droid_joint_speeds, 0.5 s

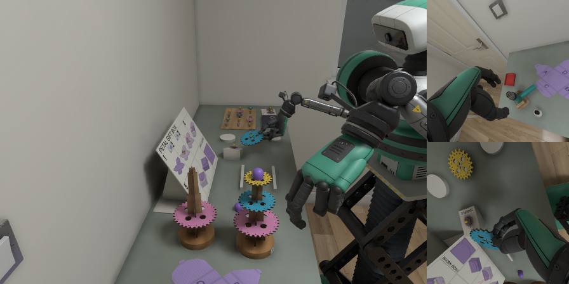R joints -39 20 52 128 -125 74 -32, 295 -504 135, 93 7 -36, -35 -15 -93, 0, tips 15 40 123, 24 55 124, 6 55 124, -10 43 56, -22 42 51. L joints 57 71 -21 114 63 -102 45, 458 379 407, 0 -2 -100, -93 -36 0, 59, tips 15 -10 124, 24 -84 126, 6 -84 126, -10 -40 66, -21 -39 60. Torso joints 325. Base. Camera 676 780 751, -11 -89 -44, -99 14 -3

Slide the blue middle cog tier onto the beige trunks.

[0.41, 0.40, -0.44, 0.09, -0.05, 0.31, 0.43, 1.00, 0.000, 0.000, 0.000, 0.000, 0.000, 0.000, 0.000, 0.000, 0.000, 0.000, 0.000, 0.000, 0.000, 0.000, 0.000, 0.01, 0.00, 0.00, 0.00, 0.00, -0.01, 0.00, 0.39, 0.000, 0.000, 0.000, 0.000, 0.000, 0.000, 0.000, 0.000, 0.000, 0.000, 0.000, 0.000, 0.000, 0.000, 0.000, -0.001, 0.000, 0.000, 0.000]
